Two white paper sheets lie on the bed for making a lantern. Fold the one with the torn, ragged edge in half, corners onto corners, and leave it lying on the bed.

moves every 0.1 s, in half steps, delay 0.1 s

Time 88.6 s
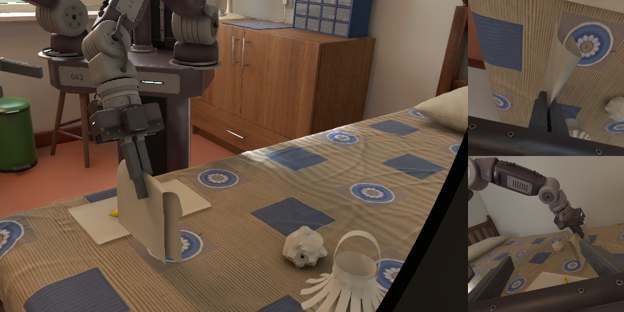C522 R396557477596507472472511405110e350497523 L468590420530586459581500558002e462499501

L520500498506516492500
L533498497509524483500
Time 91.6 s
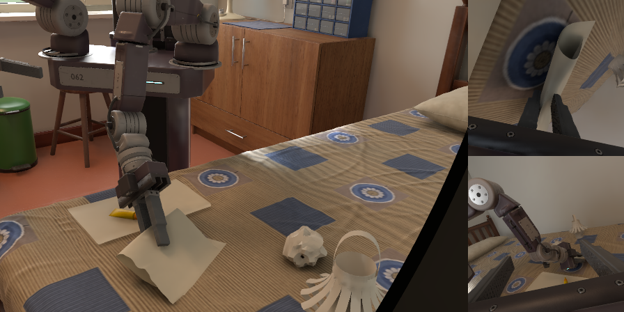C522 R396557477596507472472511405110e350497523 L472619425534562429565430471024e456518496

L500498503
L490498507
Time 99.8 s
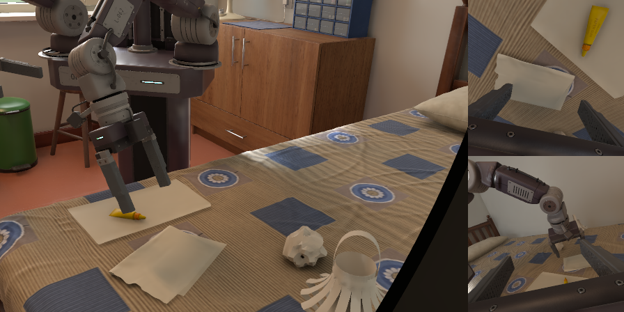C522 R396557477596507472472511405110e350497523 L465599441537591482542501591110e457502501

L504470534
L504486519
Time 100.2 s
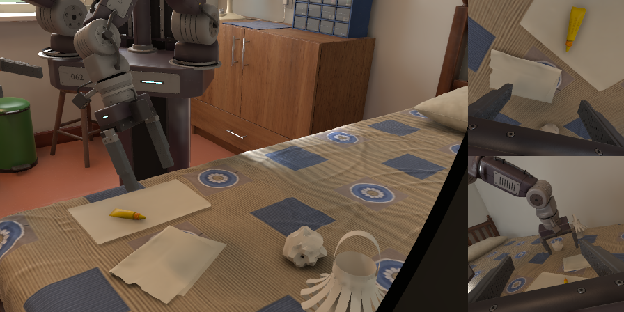C522 R396557477596507472472511405110e350497523 L466594447537591483542500591110e458493506

hold
hold
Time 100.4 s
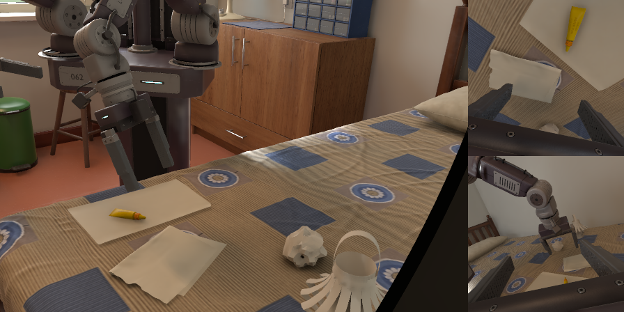C522 R396557477596507472472511405110e350497523 L466594447537591483542500591110e458493506

hold
hold
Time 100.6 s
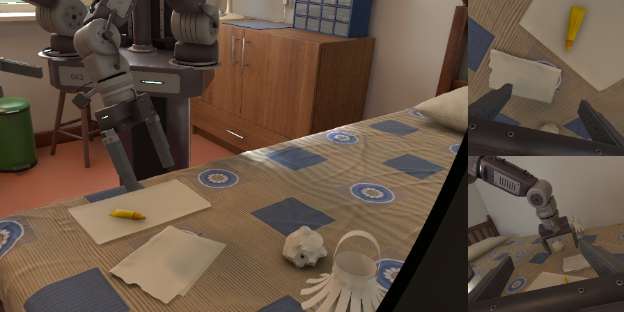C522 R396557477596507472472511405110e350497523 L466594447537591483542500591110e458493506

hold
hold
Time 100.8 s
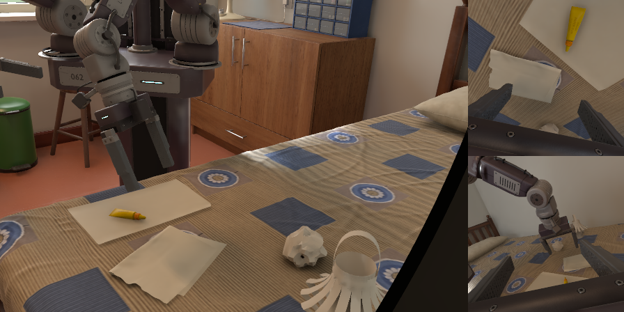C522 R396557477596507472472511405110e350497523 L466594447537591483542500591110e458493506

done
